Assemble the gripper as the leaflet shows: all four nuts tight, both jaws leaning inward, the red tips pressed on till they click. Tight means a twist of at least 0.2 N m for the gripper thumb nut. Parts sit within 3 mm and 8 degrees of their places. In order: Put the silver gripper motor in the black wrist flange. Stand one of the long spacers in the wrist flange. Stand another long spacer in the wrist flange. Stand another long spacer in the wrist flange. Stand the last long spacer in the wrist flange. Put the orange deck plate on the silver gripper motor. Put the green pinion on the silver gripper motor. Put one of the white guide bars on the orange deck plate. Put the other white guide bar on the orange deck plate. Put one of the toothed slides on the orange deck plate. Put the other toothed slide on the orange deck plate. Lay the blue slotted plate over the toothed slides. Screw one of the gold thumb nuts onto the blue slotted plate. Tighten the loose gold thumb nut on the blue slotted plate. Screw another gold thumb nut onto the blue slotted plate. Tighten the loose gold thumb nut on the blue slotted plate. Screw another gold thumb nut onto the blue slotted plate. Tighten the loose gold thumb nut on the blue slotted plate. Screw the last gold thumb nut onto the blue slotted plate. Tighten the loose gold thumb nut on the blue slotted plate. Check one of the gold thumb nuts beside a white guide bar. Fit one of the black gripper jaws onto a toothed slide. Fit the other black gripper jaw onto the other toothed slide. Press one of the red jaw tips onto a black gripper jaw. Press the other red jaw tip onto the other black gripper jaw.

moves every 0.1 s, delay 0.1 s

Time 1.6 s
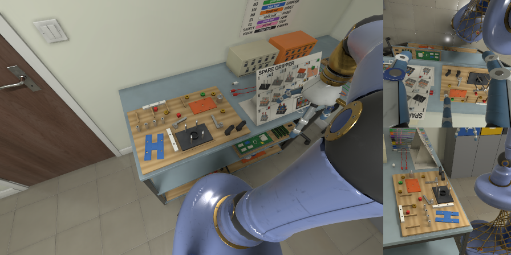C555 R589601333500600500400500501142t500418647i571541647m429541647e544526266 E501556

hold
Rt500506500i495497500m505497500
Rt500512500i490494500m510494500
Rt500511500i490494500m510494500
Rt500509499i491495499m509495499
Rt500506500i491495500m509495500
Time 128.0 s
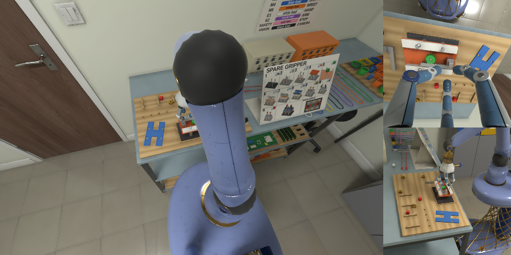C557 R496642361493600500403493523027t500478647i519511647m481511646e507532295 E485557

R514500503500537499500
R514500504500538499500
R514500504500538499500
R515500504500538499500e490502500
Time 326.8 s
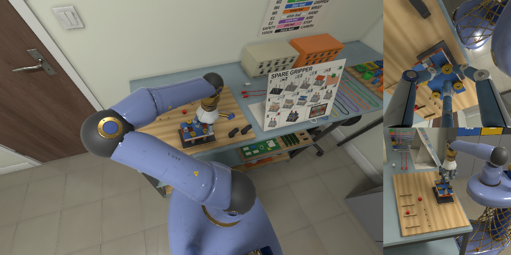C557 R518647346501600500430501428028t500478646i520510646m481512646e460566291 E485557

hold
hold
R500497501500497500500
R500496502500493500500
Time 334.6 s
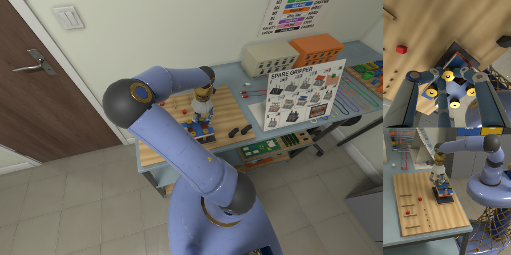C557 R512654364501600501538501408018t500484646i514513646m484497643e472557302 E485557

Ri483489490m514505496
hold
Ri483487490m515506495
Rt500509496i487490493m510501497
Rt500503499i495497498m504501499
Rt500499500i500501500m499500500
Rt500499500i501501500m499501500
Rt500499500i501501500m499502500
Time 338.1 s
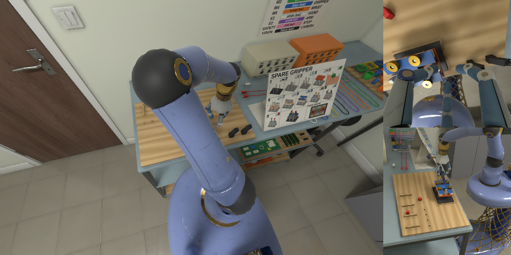C557 R535646357500600501593501463039t500472646i524514646m476514646e494540303 E485557

R532500491500465499500
R531500492500467499500
R527503493500472499500
R521505494500478500500
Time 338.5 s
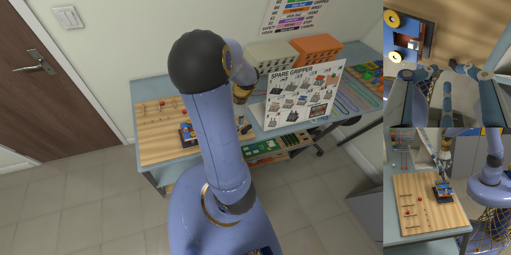C557 R548647354500600500599500511039t500472646i524514646m476514646e507535304 E485557

R513505496500486500500
R507504498500492499500
R503502499
R502501500500498500500
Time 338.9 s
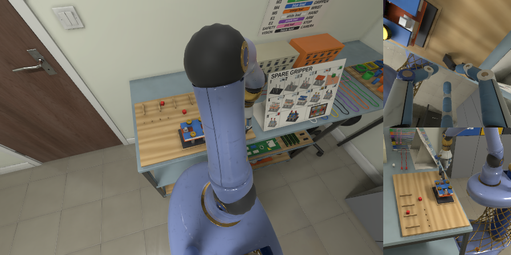C557 R552649353500600500596500526039t500472646i524514646m476514646e511535305 E485557

hold
hold
hold
R500508500
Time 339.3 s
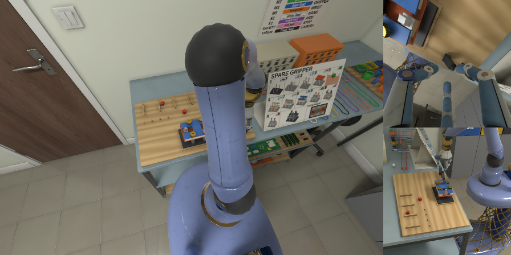C557 R553649353500600500596500527039t500472646i524514646m476514646e511535305 E485557

R500516500
R500521500
R500523500500500499500
R500525500e497512520
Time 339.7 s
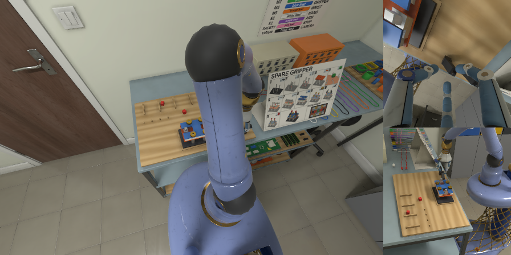C557 R553658353500600499596500527039t500472646i524514646m476514646e511538312 E485557

R500525500
R500522500
R500519500
R500513500
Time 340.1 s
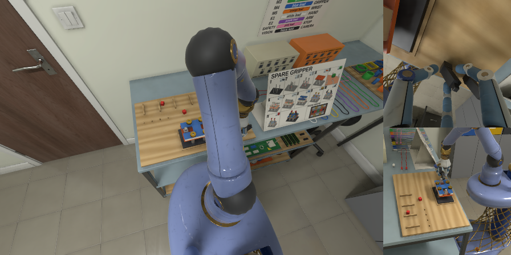C557 R553668353501600499596500527039t500472646i524514646m476514646e511543320 E485557

R500508499
hold
hold
hold
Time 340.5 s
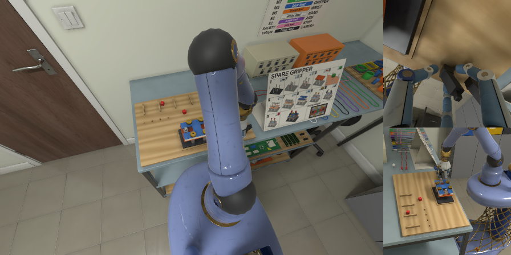C557 R553670352501600500596499527039t500472646i524514646m476514646e512544322 E485557

Rt500504500i496498500m504497500
hold
Rt500504500i496498500
Rt500504500i496498500m504498500
Rt500504500i496498500m504498500
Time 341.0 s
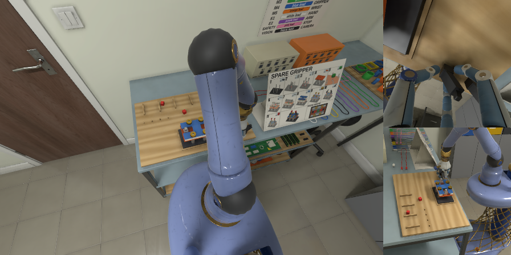C557 R553670352501600500596499527030t500476646i520512646m480511646e512544321 E485557

Rt500504500i496498500m504498500
Rt500504500i496497500m504498500
Rt500502499i497498498m503498498
Rt500507496i490494494m510494494
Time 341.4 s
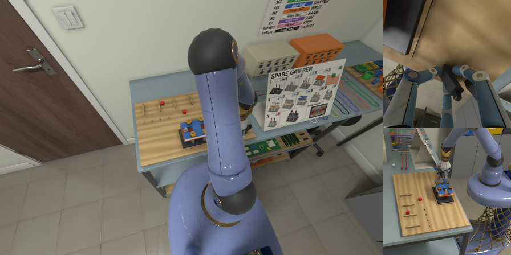C557 R553670352501600500596499527024t500480647i518510647m483510647e512544321 E485557

Rt500513494i483490490m517490490
R500498500t500514494i482490490m518490490
R500495500t500513494
R500488500
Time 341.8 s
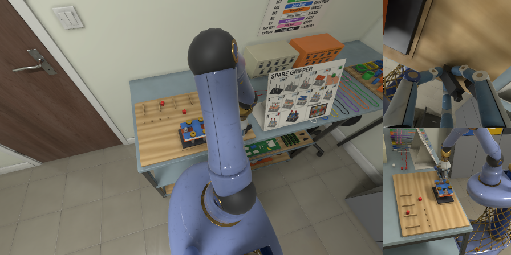C557 R553669352501600500596499527020t500482645i517509646m484508645e512543321 E485557

R500481500i482491490
R499474500500496500500m518492490
R497469501500491500500
R494466501499484499500
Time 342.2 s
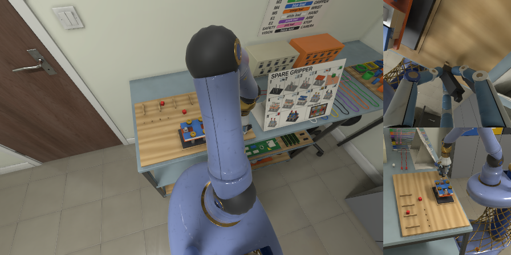C557 R552658353501600500594499534020t500482645i517509646m484509645e511538311 E485557

R492467501499477499500
R490470502500471500500e507486471
R489476502500467500500
R488484502500464499500
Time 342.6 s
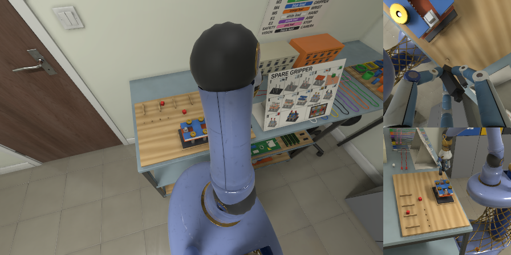C557 R548645354501600501572498569020t500482645i517509646m484509645e514531299 E485557

R487491502500462499500
R487496502500463499500
R487498502500463500500
R487500502500463500500
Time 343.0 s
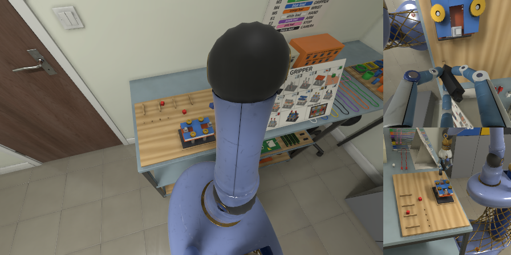C557 R542643354502600502523498597020t500482645i517509646m484509645e520529293 E485557

R488500502500463500500i481492490
R488500502500463500500
R488499502501462501500
R488499501501463501500
